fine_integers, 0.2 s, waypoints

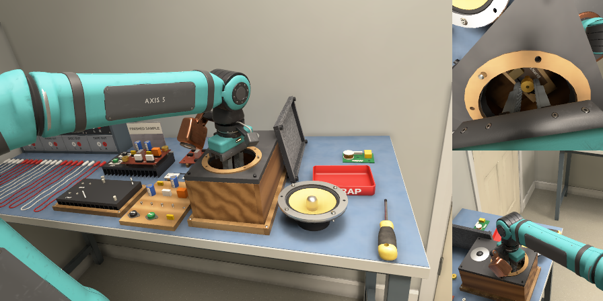R 395 -155 94, 4 8 -100, -90 43 0, 25. Camera -232 -413 476, 84 36 -42, 33 -93 -15
39507,-15453,9361,-16418,25894,721,2481

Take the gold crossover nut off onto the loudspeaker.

39512,-15501,9866,-17877,24950,796,0
